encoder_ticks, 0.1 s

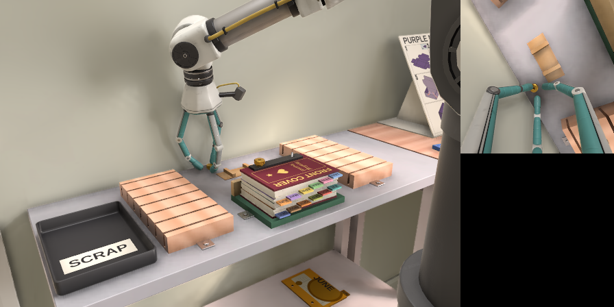R joints 59 16 -93 59 57 -67 -67, 675 -133 796, 14 -13 -98, -50 84 -19, 24, tips 0 -18 200, 16 9 200, -16 10 200. Torso joints 532. Base. Camera -93 255 1144, 81 -47 -35, -51 -86 -2
2724,2226,986,2720,2693,1291,1284,24,0,-18,200,16,9,200,-16,10,200,532,0,0,2048

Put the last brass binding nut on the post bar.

2724,2220,1006,2701,2743,1285,1242,23,0,-18,200,15,9,200,-15,9,200,532,0,0,2048
